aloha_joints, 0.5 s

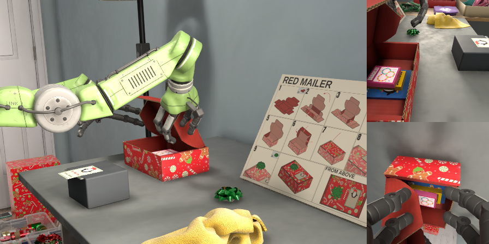R joints 10 -3 73 46 84 -135 -134, 573 -148 897, 18 51 -84, -97 -5 -24, 40, tips 18 -28 147, 18 28 146, -18 28 147, -18 -28 146. L joints 17 -20 75 43 118 -133 51, 487 82 888, 6 -93 -37, -100 -6 0, 126, tips 19 101 127, 18 -104 127, -18 -101 129, -18 100 130. Torso joints 616. Base. Camera -38 -1281 1169, 48 86 -19, 87 -49 -5
[0.290, -0.347, 1.307, 0.746, 2.063, -2.315, 0.894, 1.00, 0.019, 0.101, 0.127, 0.018, -0.104, 0.127, -0.018, -0.101, 0.129, -0.018, 0.100, 0.130, 0.173, -0.053, 1.269, 0.805, 1.467, -2.356, -2.332, 0.32, 0.018, -0.028, 0.147, 0.018, 0.028, 0.146, -0.018, 0.028, 0.147, -0.018, -0.028, 0.146, 0.616, 0.000, 0.000, 0.000]

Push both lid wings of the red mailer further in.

[0.293, -0.399, 1.285, 0.771, 2.045, -2.307, 0.841, 1.00, 0.019, 0.101, 0.126, 0.018, -0.101, 0.130, -0.018, -0.102, 0.129, -0.018, 0.102, 0.128, 0.178, -0.132, 1.252, 0.872, 1.442, -2.323, -2.376, 0.32, 0.018, -0.027, 0.147, 0.018, 0.028, 0.146, -0.018, 0.028, 0.147, -0.018, -0.028, 0.146, 0.616, 0.000, 0.000, 0.000]
